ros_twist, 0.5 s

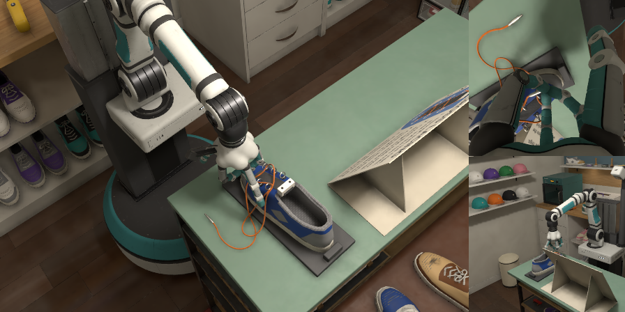R 529 -28 92, -2 6 -100, -10 99 6, 0, tips 0 -7 133, 94 -31 143, 6 5 131, -6 7 134, -94 -30 143. Base. Camera 1087 -420 1114, -48 33 -81, 66 75 -8

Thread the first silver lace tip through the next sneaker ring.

twist: {linear: {x: -0.004, y: -0.003, z: -0.001}, angular: {x: -0.01, y: -0.01, z: 0.01}}
gripper: {position: 0.000}
thumb: {thumb_x: 0.000, thumb_y: 0.000, thumb_z: 0.000}
index: {index_x: 0.000, index_y: 0.000, index_z: 0.000}
middle: {middle_x: 0.000, middle_y: 0.000, middle_z: 0.000}
ring: {ring_x: 0.000, ring_y: 0.000, ring_z: 0.000}
little: {little_x: 0.000, little_y: 0.000, little_z: 0.000}
cmd_vel: {linear: {x: 0.000, y: 0.000}, angular: {z: 0.000}}
